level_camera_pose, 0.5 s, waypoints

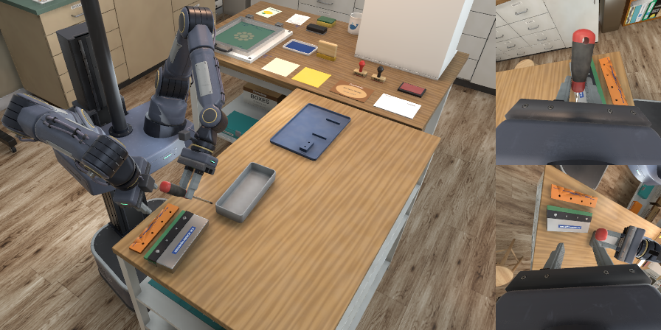R -238 743 716, 19 91 37, 13 -40 91, 55. L -170 833 823, -35 64 -68, -73 27 63, 26. Camera 996, 0 66 75, 100 -1 0
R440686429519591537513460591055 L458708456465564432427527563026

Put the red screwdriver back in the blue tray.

R430706440511597521461485591055 L481709488477585453495547588000
